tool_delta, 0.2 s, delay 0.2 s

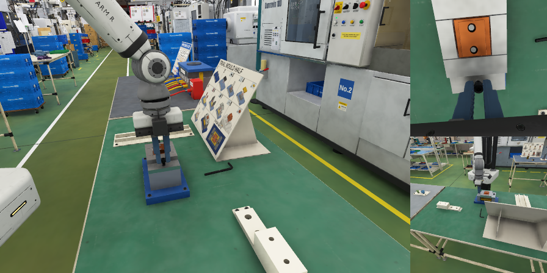R -118 302 564, 1 100 -1, 96 -1 26, 12. Base. Camera 405, -2 40 91, 100 4 0

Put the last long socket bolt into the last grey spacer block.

R500499507500500500488
